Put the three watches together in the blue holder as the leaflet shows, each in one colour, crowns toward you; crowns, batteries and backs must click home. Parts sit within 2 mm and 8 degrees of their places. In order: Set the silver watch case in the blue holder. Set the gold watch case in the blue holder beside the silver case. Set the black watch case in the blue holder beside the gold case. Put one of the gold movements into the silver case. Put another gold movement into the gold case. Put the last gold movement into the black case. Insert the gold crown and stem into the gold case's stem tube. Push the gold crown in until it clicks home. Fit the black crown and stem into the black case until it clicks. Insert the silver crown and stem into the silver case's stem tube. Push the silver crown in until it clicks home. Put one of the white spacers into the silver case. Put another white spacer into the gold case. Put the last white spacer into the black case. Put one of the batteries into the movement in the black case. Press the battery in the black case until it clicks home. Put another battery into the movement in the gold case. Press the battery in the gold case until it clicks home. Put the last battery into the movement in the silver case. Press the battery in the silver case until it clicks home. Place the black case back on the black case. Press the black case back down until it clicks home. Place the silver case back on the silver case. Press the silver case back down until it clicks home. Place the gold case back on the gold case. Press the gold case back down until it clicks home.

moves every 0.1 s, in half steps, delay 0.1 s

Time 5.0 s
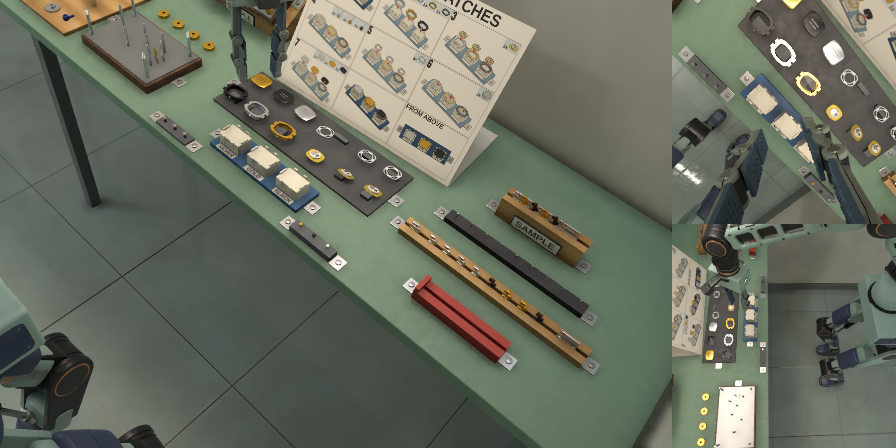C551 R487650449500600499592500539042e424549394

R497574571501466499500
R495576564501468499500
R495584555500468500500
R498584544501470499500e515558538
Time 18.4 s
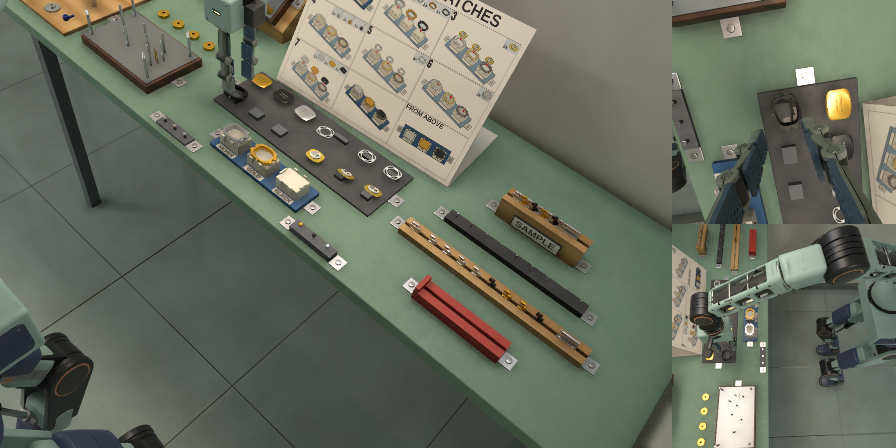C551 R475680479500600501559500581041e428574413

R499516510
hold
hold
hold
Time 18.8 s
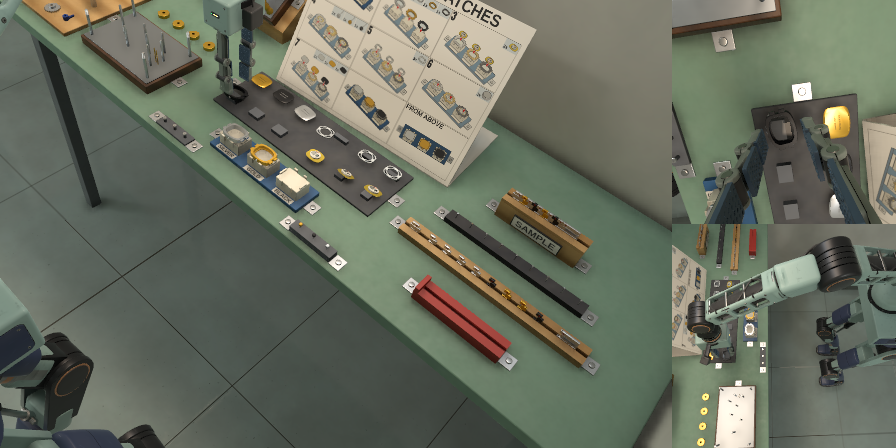C551 R474683482499600501558500581041e429578415

R497512497500498500500
R496524496
R497524497
R501514499e494508506
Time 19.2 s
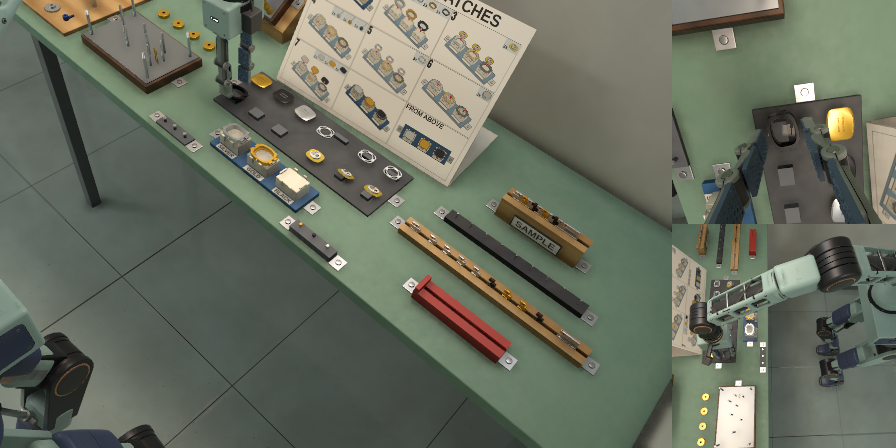C551 R473686481499600501558500582041e429578415

R501506499
hold
hold
R500500500500500500484
hold
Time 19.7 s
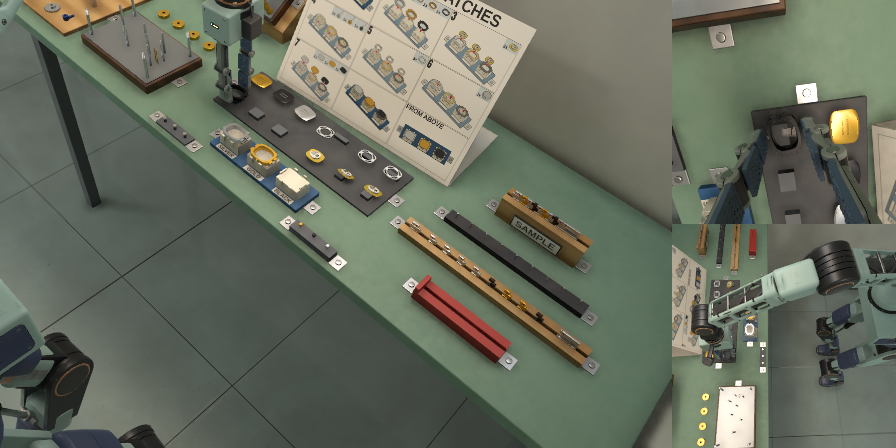C551 R473688481499600501558500582041e429579416

hold
hold
hold
hold
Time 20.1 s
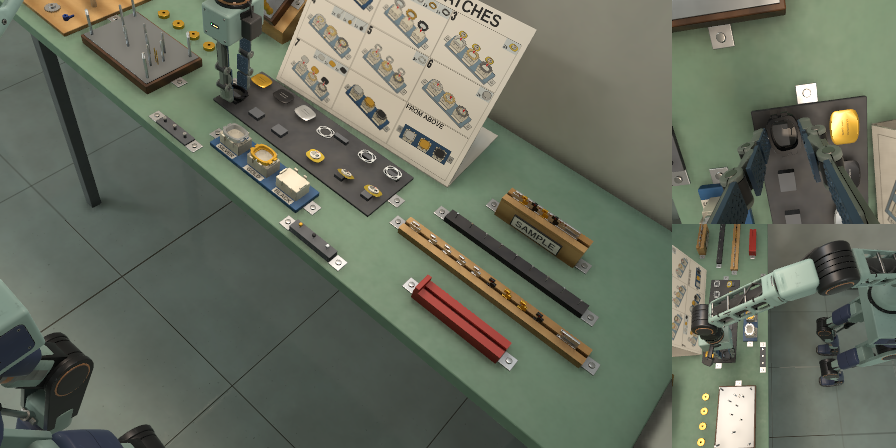C551 R473688481499600501558500582035e429579416

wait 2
R500488500
R501474499
R509460483
R519454465500504500500
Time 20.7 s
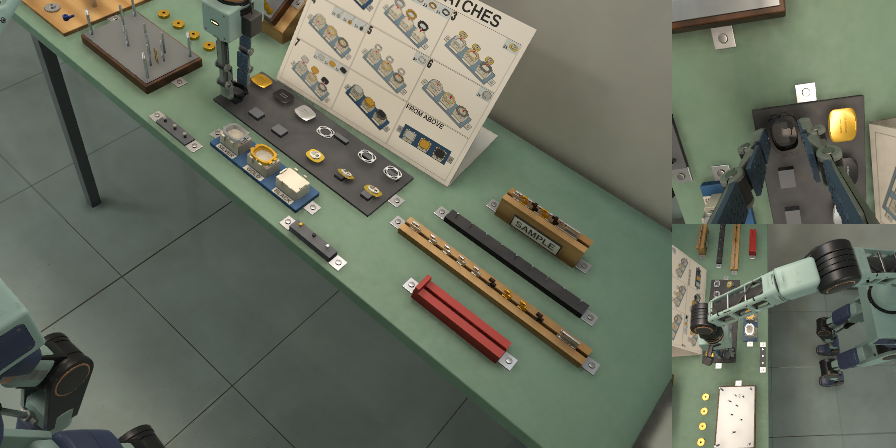C551 R473684481499600501558500582035e428576414

R531456438500506500500
R540466421499506501500
R544476411499506501500
R546484410499504501500
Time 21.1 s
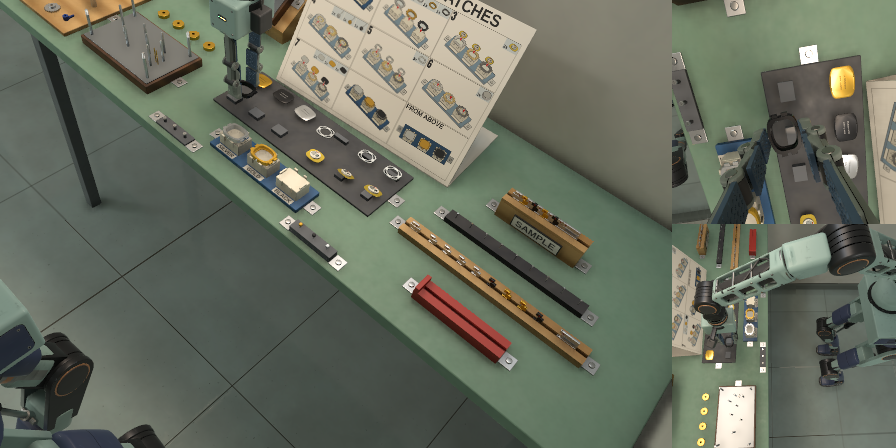C551 R480676469499600502561499580035e430567408

R544490408499504501500e514464463
R544494408500506500500
R544498408499506499500
R549502407497506500500
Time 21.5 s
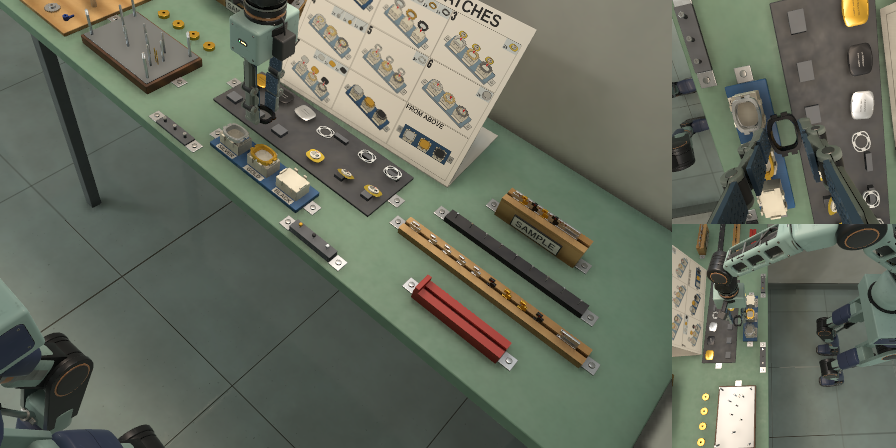C551 R489674449498600502563499577035e434558399

R546508410499504501500
R544516411500504500500
R534518429500504500500
R523520455499504499500e514506494
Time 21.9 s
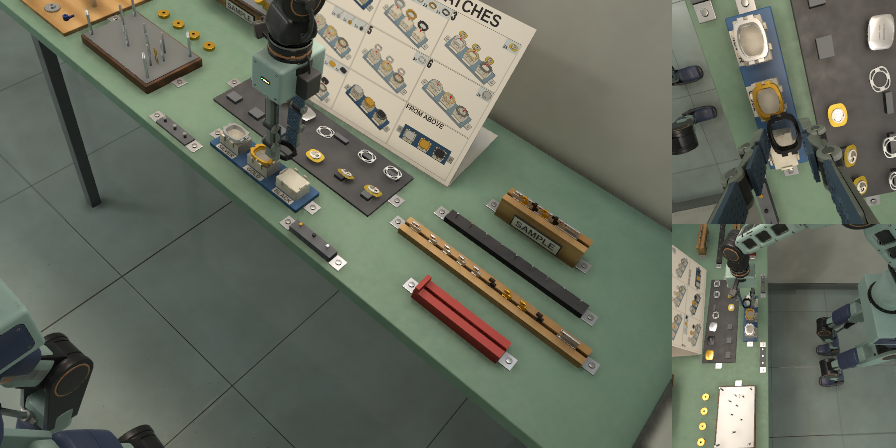C551 R500676430498600502566500575035e440555391

R513518476e507508504
R504514490499502499500e503506506
hold
hold
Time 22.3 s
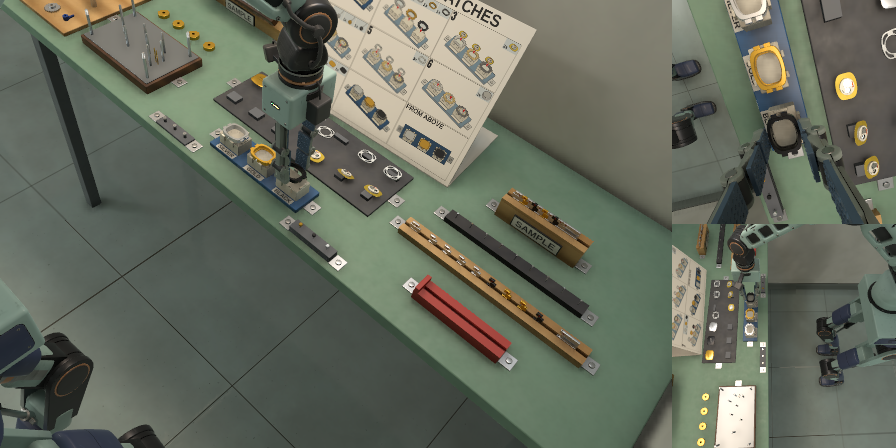C551 R503679423499600501568500573035e442555390

R500500500
hold
R500502500
R501506501503500497500
R503512503506500494500
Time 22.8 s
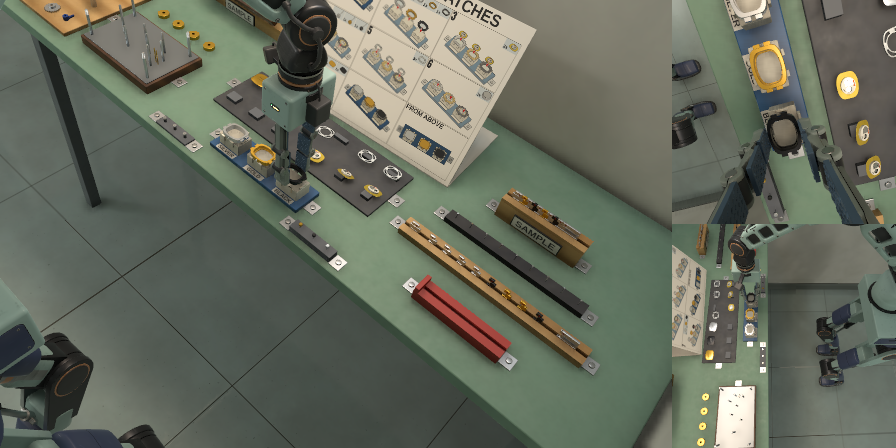C551 R503680423499600501568500573035e442556391

R503514503
R501512501
hold
hold
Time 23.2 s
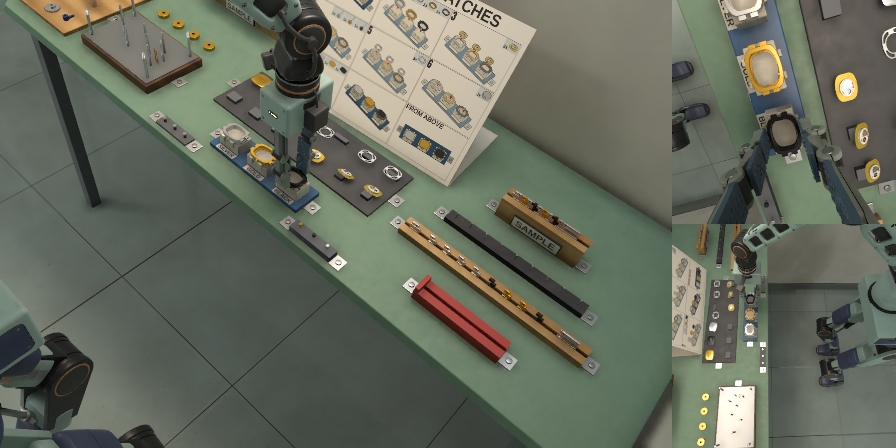C551 R503682424501600504568496573035e443556390

hold
R500502497
hold
R499502499500500500510
R499502499500500500506
hold
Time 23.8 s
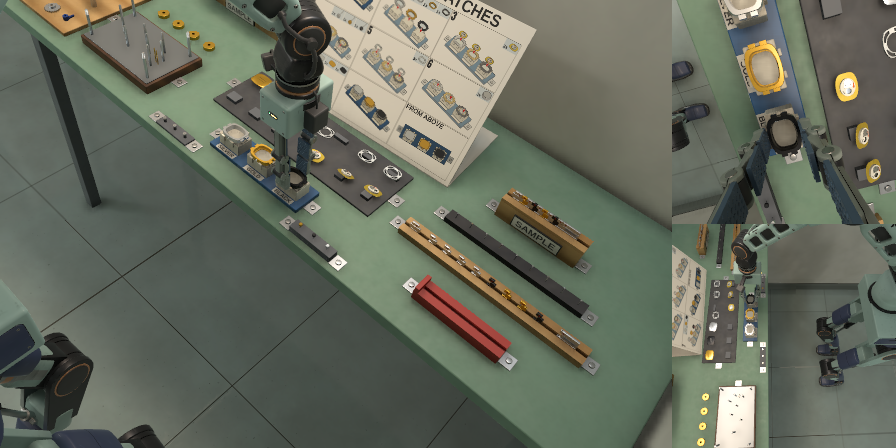C551 R503683423502600504568496573038e443556390

hold
hold
hold
R501488501
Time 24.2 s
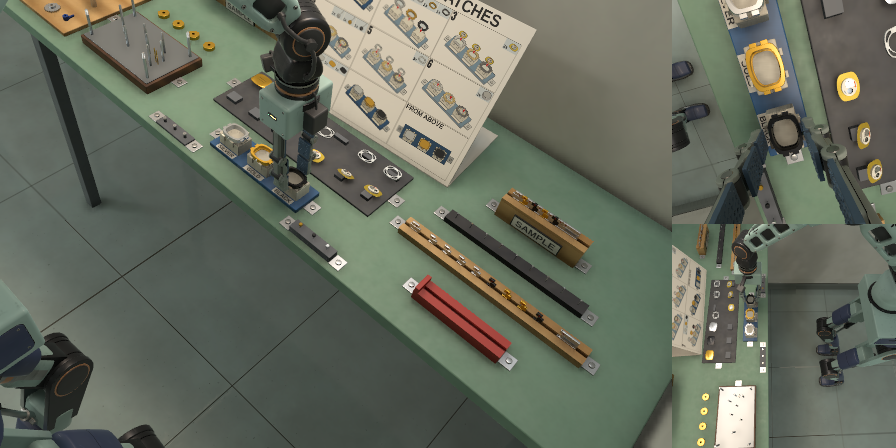C551 R503683423502600504568496573041e443556390

R504478504500500500481
R513476524
R522484548499500501500
R534500571497500503500
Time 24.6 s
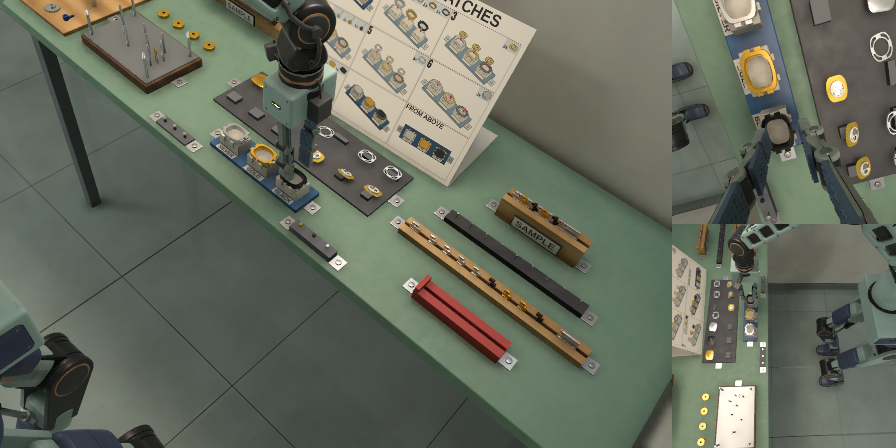C551 R505679427502600504568496573026e442555390

R539514579497500503500
R534524568497500503500
R522526548
R511522526e507532518
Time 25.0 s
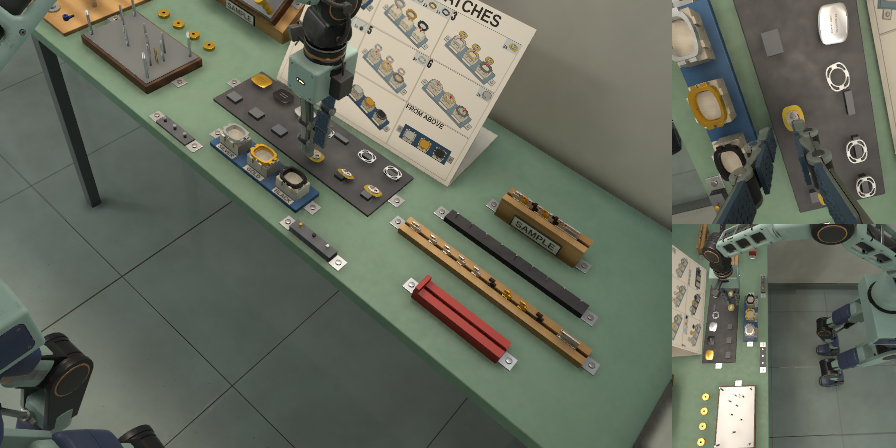C551 R512682441499600501568500573022e448568398

R504516510
hold
R500502500
R500500500500498500500
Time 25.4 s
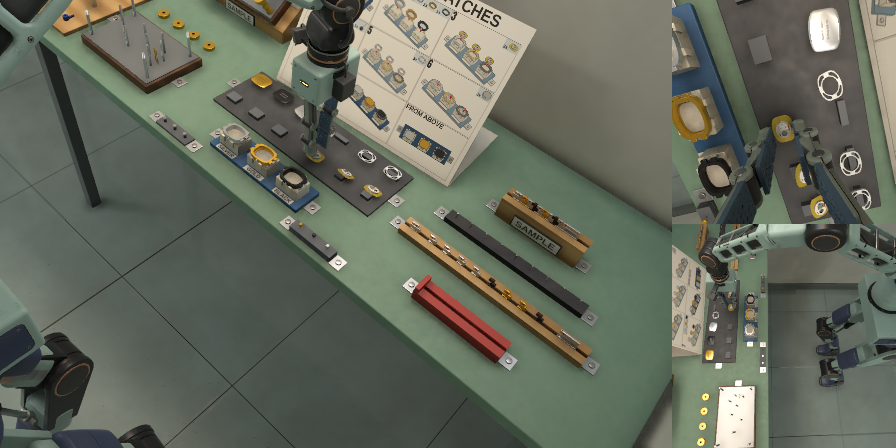C551 R513684444499600501568500573022e449573401

hold
R501500499500500500500
hold
R500500500
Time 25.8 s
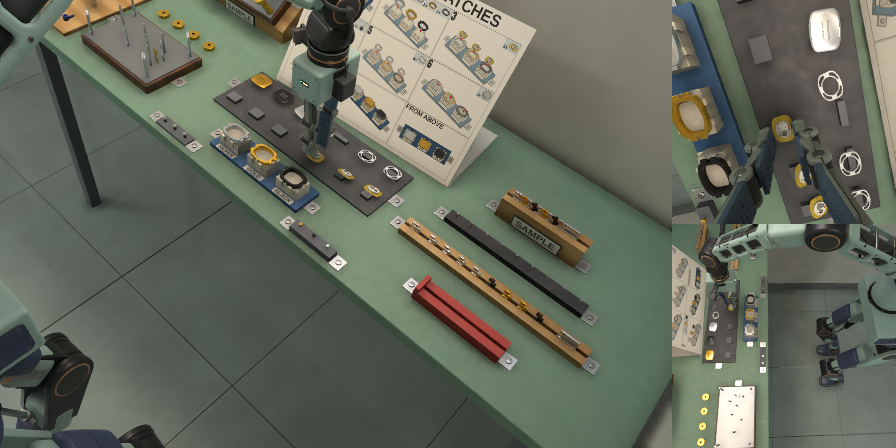C551 R513685444499600501568500574022e449573401

R500506500
R499516499
R499522499500502500500
R500518500
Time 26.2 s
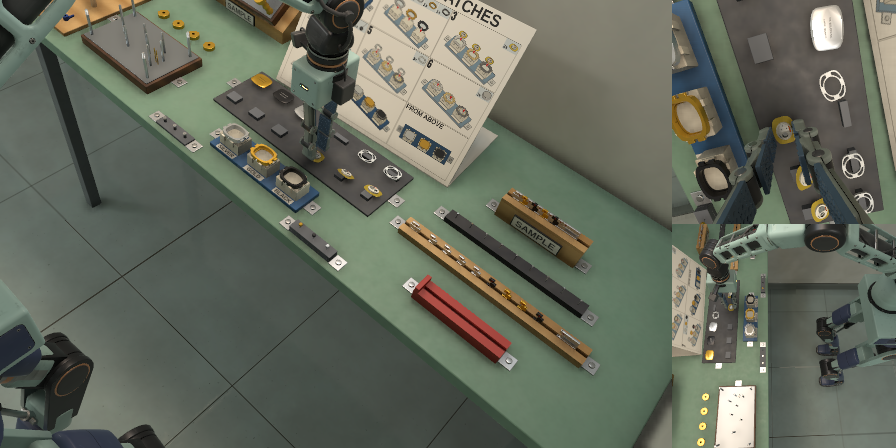C551 R513687443499600501568500574022e450573401

R500510500
R500504500
hold
R499502501500500500490
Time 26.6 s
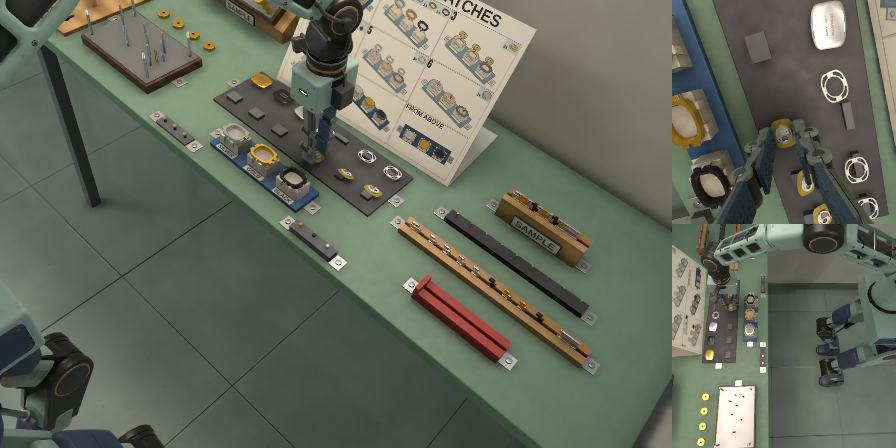C551 R513689443499600501568500573022e450574401

hold
hold
hold
hold
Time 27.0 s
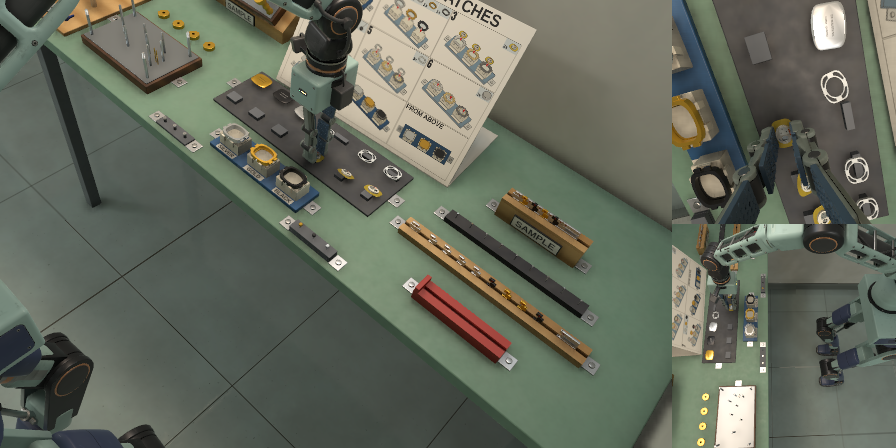C551 R513689444499600501568500573017e450574401

hold
R500488500
R497474500
R489458500
R475454503497500500500
R450456507
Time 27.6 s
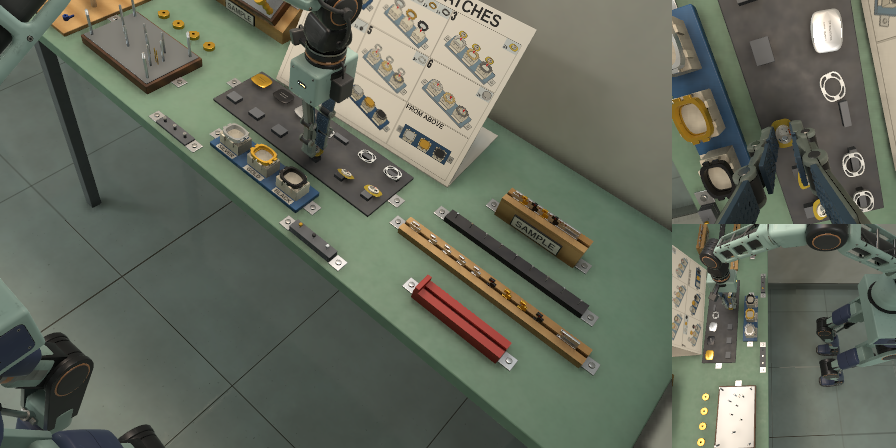C551 R512684444499600502568499573017e448571400

R428464509497500500500
R417472509
R415482511497500500500
R412494511e441470505
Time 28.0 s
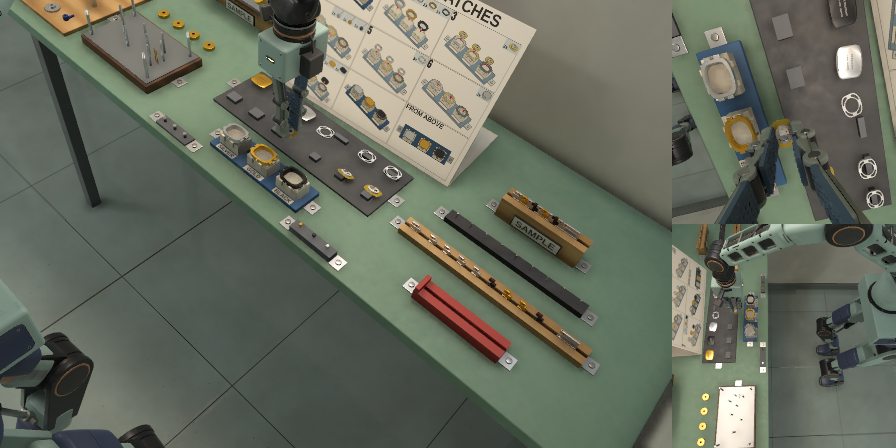C551 R498676445500600500568500573017e438561399

R415502511497500500500e445478507
R435508508
R456512507497500500500
R475514503
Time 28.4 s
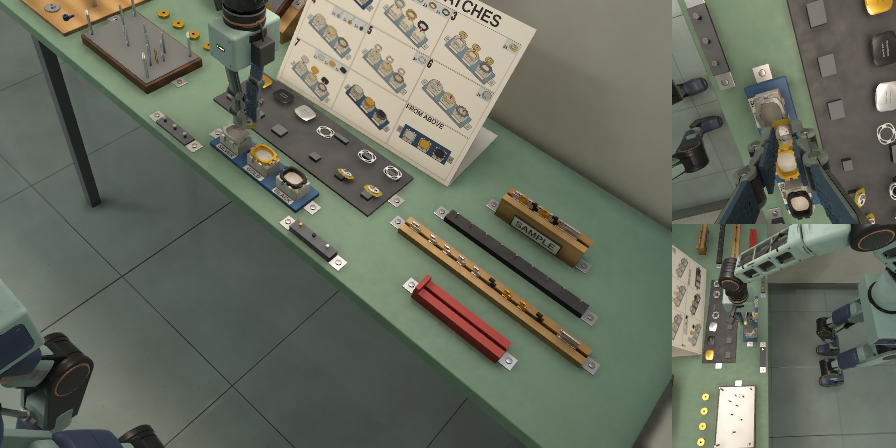C551 R479676447501600498568501573017e426556400

R490510501
R497506500
hold
hold
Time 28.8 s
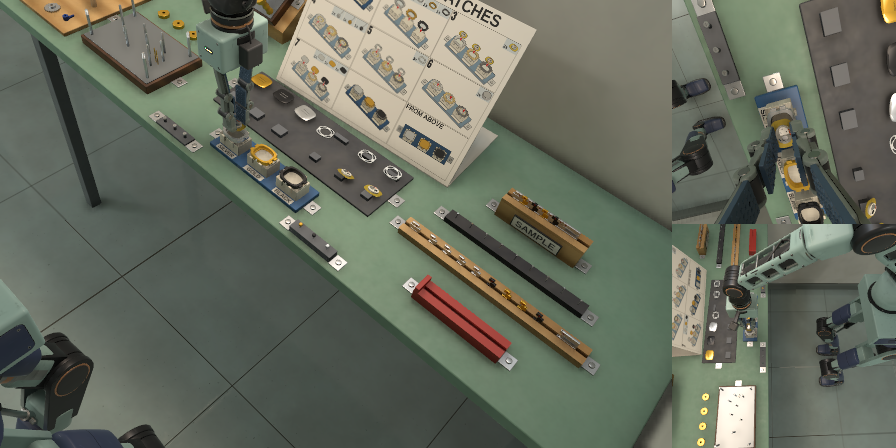C551 R477678448500600498568502573017e425556401

hold
R500510500
R499520499
R499520499
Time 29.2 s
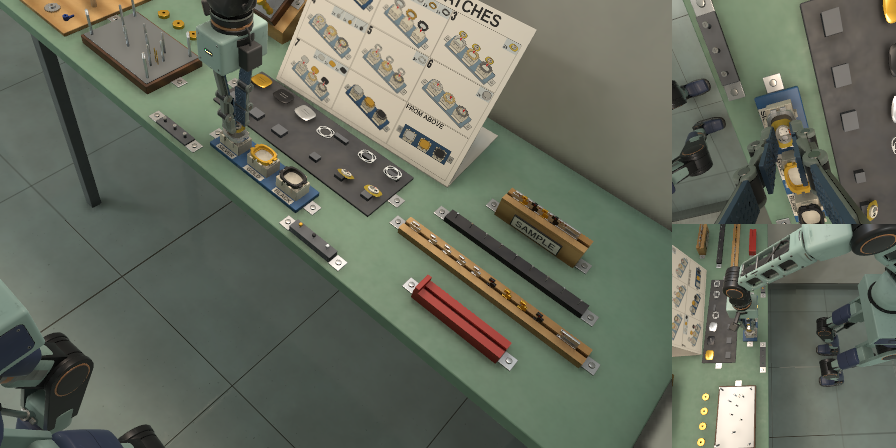C551 R477680448500600497568502573017e426557401

R500512500
hold
R500500500500500500510
R500500500500500500506
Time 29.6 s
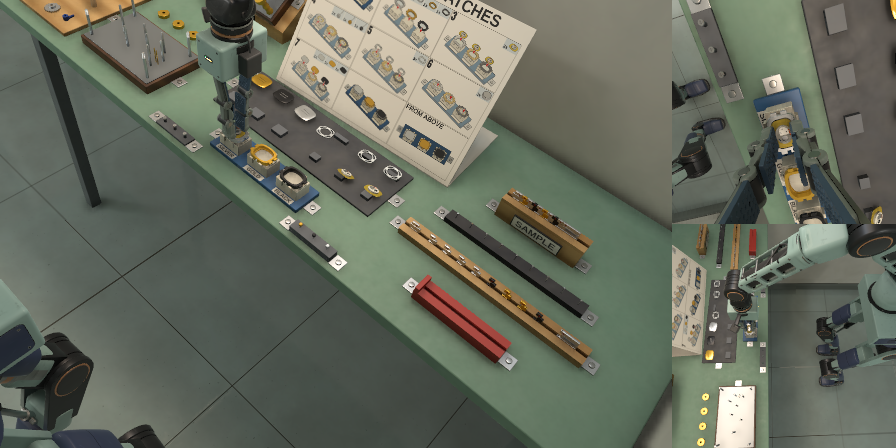C551 R477681448500600498568502573017e426558402

hold
hold
hold
hold
R500486500
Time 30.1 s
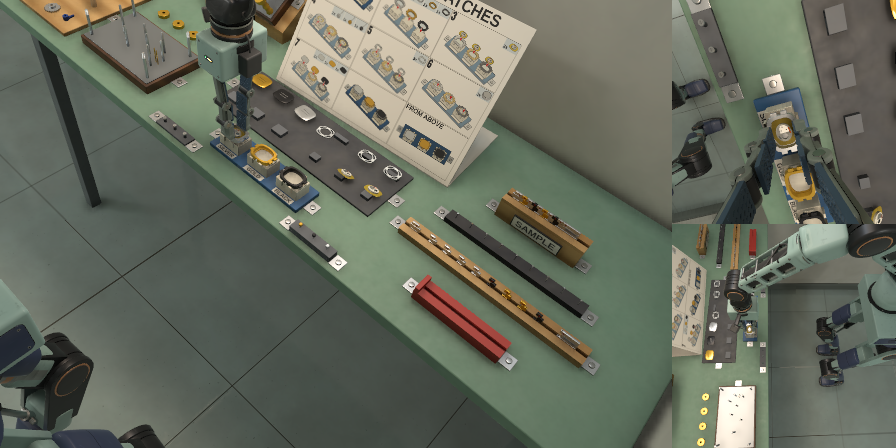C551 R477681448500600498568502573023e426558402

R500470500
R500466500
R501476499
R501488499
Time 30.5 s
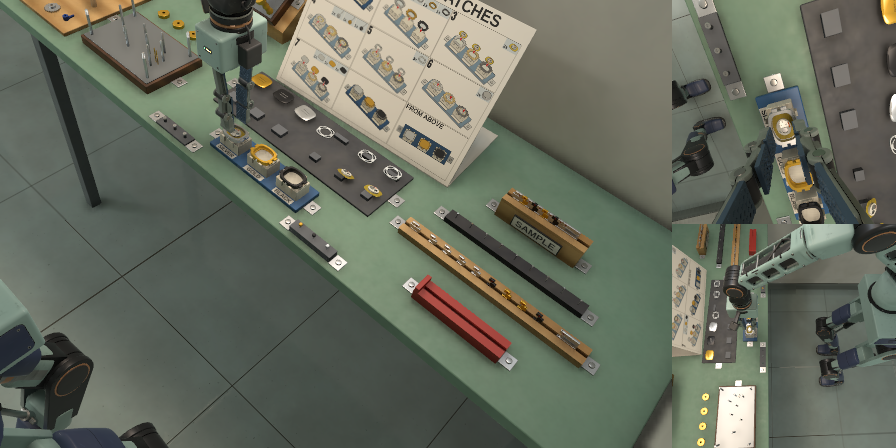C551 R477677448500600498568501573023e425555400

hold
hold
R500500500
B501500500
B509500500
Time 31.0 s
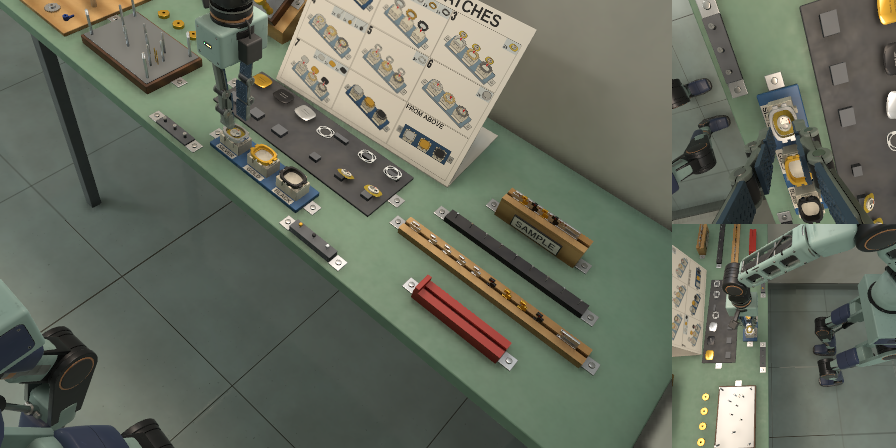C551 R477675448500600498568502573023e425555399

B524500500
B539500500
B549500500
B549500500
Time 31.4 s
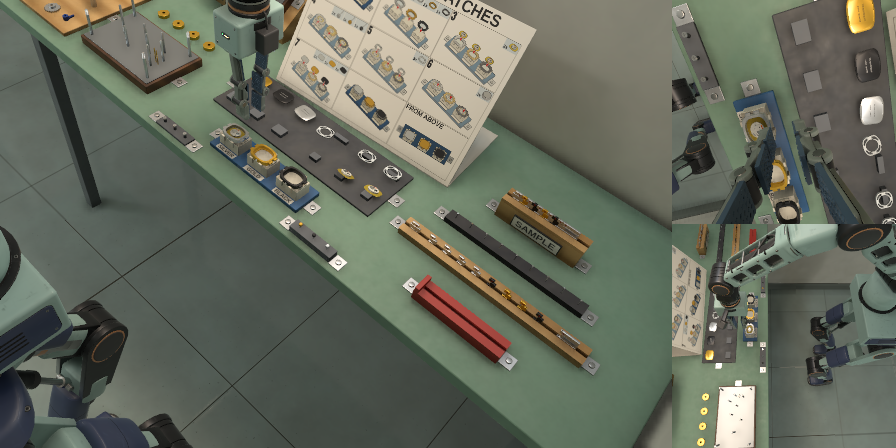C551 R485675456501600498568501573023e431555406

B541501500
B525501500
hold
hold
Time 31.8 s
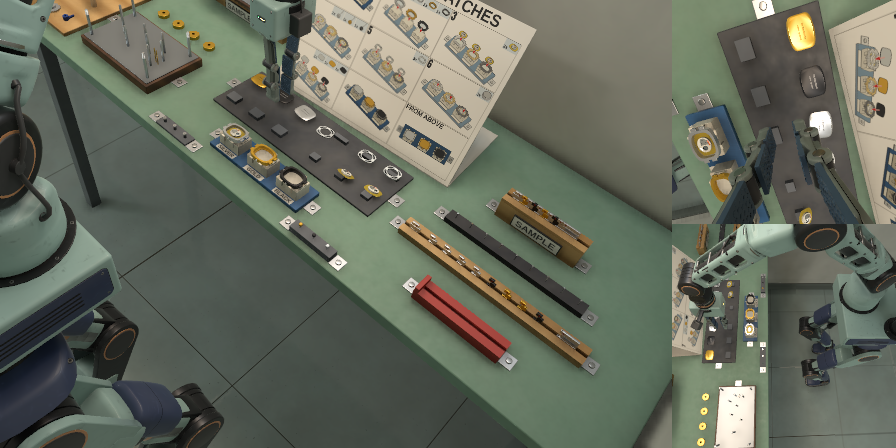C551 R495675468500600497568502573023e443555419

R509486489497516497503 B500500500
R523478480494536494500
R544482462492552494500
R563486441489564494500
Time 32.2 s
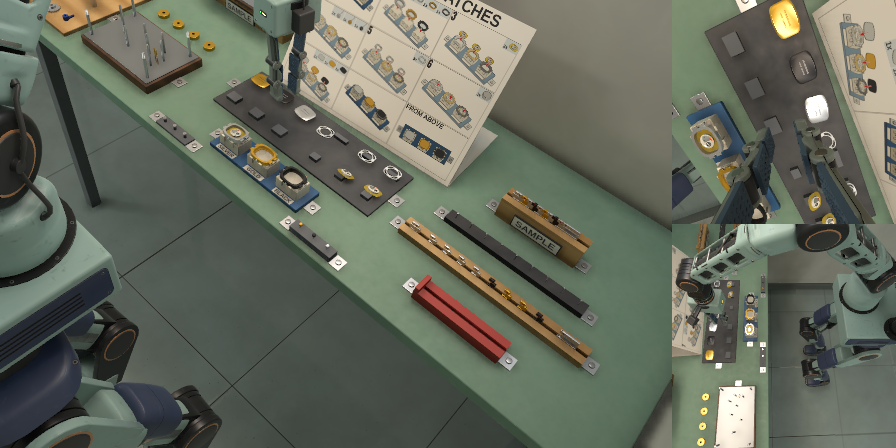C551 R499672465502600494580502560026e442554419

R575494431486568494500
R575502431486566494500
R573508431486562497500e538540519
R573512431487560499500e551550520
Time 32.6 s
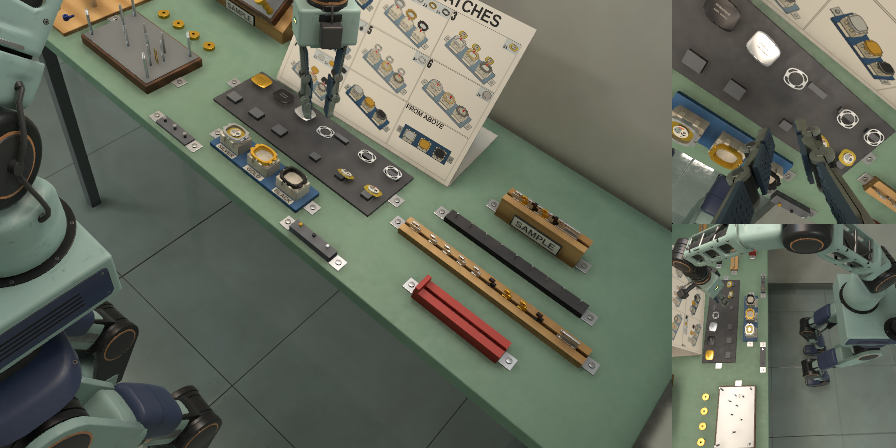C551 R514671450500599484599502514026e447559422

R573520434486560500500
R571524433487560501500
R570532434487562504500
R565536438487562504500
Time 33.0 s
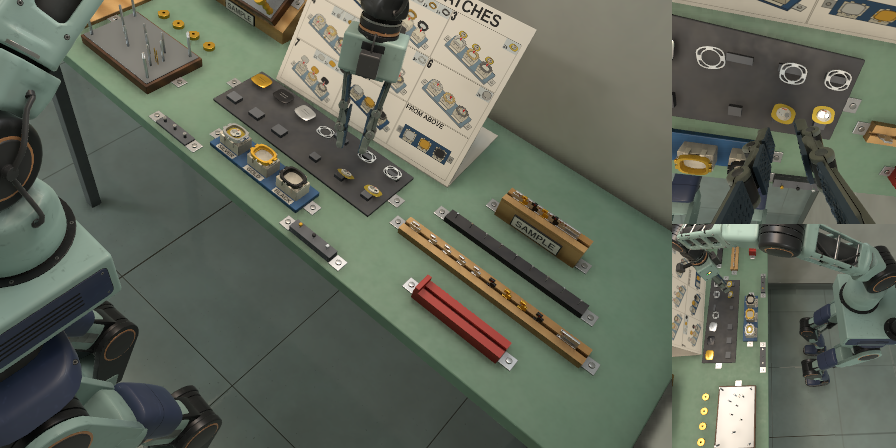C551 R530676435489596476595503468026e460570424

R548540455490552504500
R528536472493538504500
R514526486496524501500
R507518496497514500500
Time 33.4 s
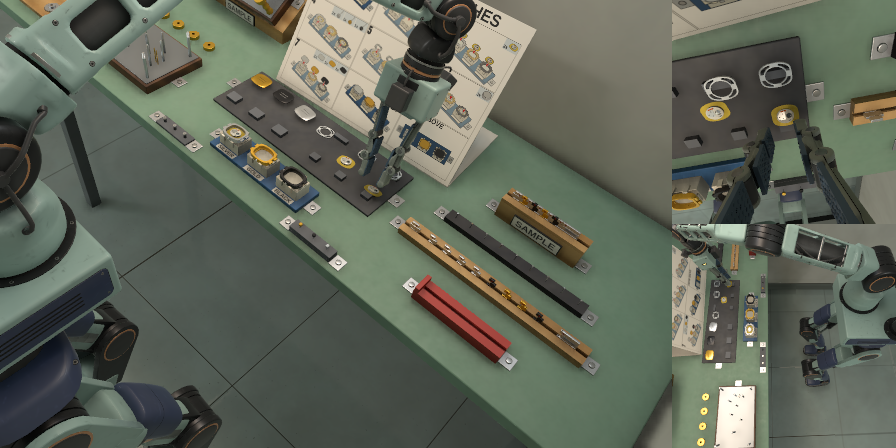C551 R539684427476594475578502437026e476585422

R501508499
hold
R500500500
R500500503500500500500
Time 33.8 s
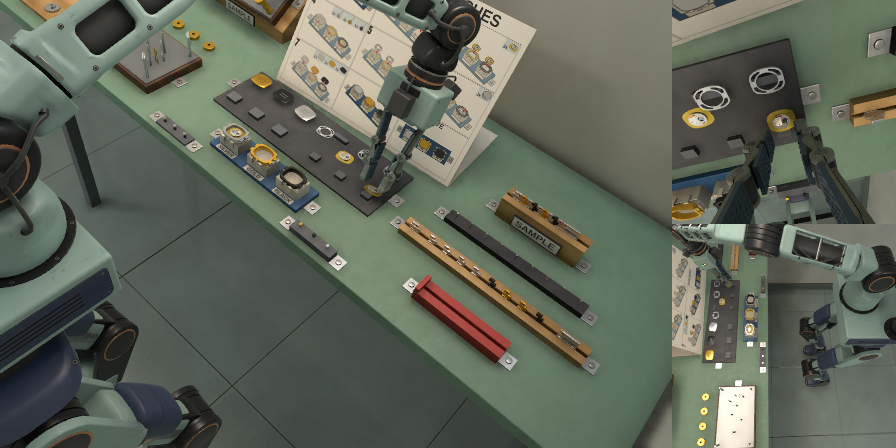C551 R540685426476594475575502434026e478588421

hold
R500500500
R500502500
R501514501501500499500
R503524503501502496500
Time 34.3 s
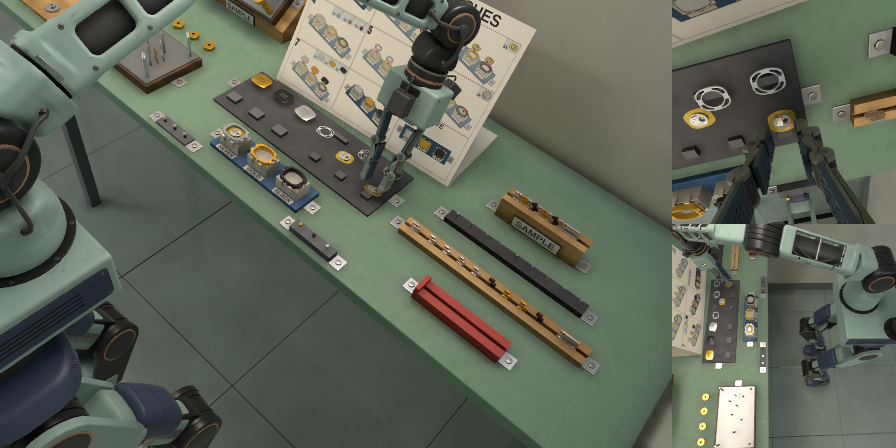C551 R540685426475594475575502434026e478588421

R501524501
R500516500
R500508500e500510506
hold
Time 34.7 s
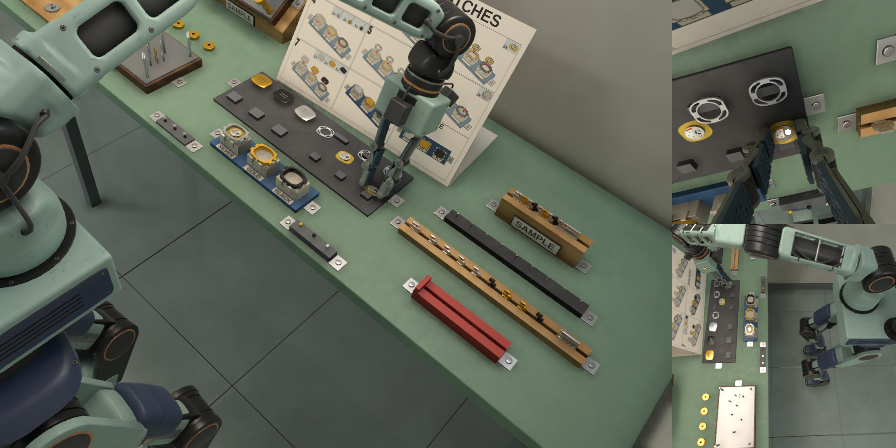C551 R540690427477594476574501433026e478590422

R500502500500500500490
hold
hold
hold
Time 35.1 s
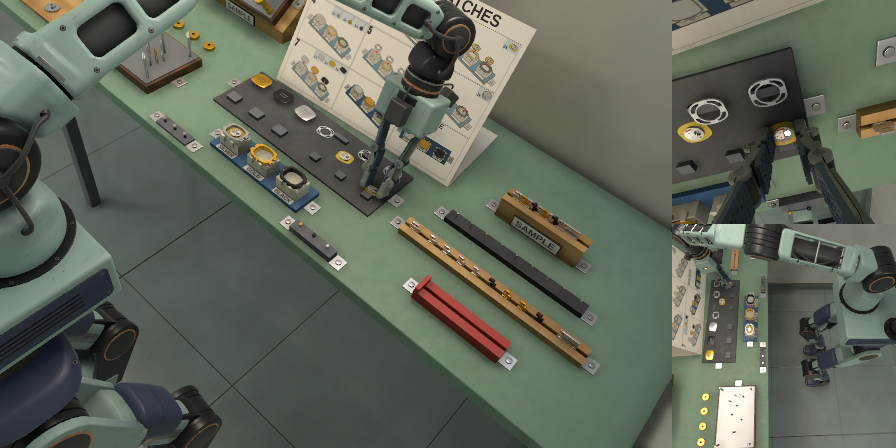C551 R540690427477594476574501433021e478591422

hold
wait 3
R500480500
R497460500
R486446503504500496500
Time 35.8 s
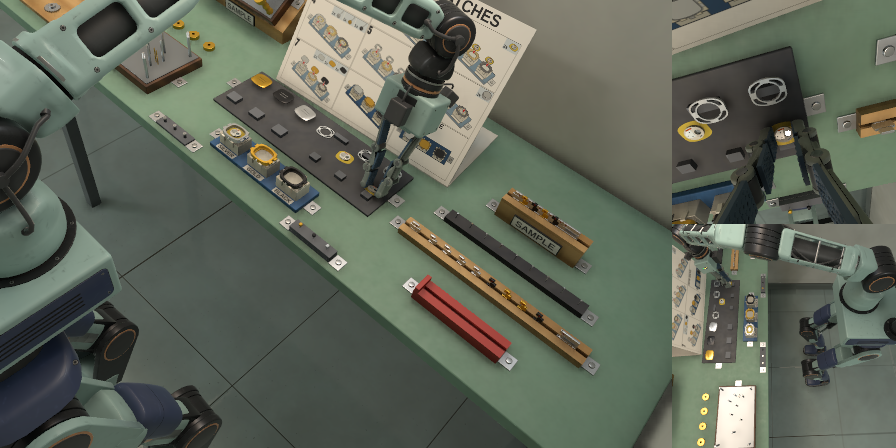C551 R540689427477594476574501433020e478590422

R467446507507500493500
R441452511510500490500
R421462514511500489500
R408470515513500487500e402408495
